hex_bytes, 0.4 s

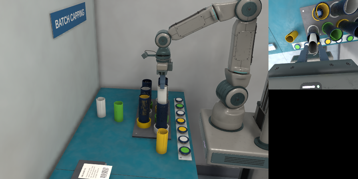R 140 477 1056, 5 100 -1, 20 0 98, 29. Base. Camera 756, 0 43 90, 100 0 0

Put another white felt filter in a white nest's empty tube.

7EB7FEB097FD8607FFC52800800800
